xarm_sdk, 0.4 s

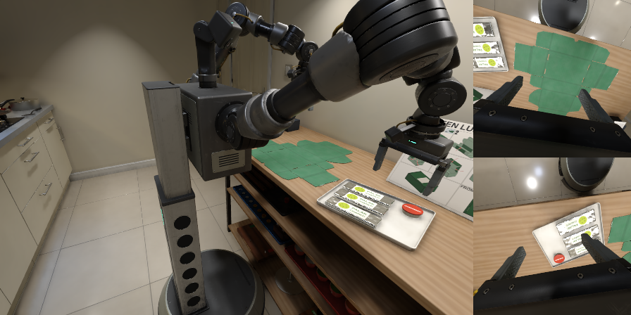R 372 -514 213, 5 10 -99, -10 99 10, 110. L 457 -22 297, 0 0 -100, 0 100 0, 110. Base. Camera -210 -781 499, 39 82 -42, 90 -43 -1
right.set_servo_cartesian([371.9, -513.7, 212.7, 174.3, 3.6, -174.9])
right.set_gripper_position(850)
left.set_servo_cartesian([456.7, -21.6, 297.1, 180.0, -0.1, -180.0])
left.set_gripper_position(850)
base.move(0.0, 0.0, 0.0)

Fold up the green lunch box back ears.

right.set_servo_cartesian([355.4, -515.3, 187.4, 166.6, 10.9, -165.9])
left.set_servo_cartesian([456.6, -22.0, 297.4, 180.0, 0.0, -180.0])
